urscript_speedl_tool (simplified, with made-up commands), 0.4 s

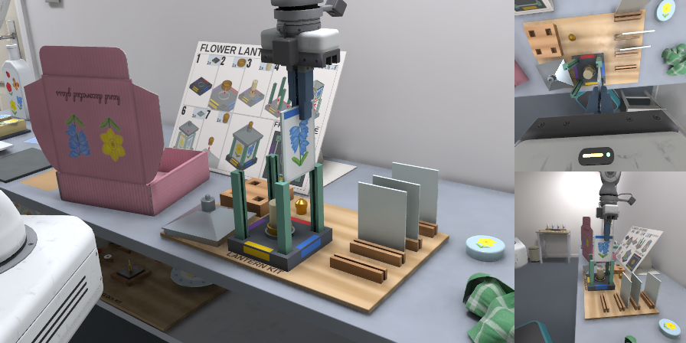R 53 240 883, 0 100 0, 77 0 -64, 3. Base. Camera 488, -2 35 94, 100 6 0

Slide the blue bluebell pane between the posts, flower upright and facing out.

speedl(in_tool([-0.001, 0.001, 0.122, 0.01, 0.02, 0.00]), a=5)
rq_move(255)
set_base([0.000, 0.000, 0.000])
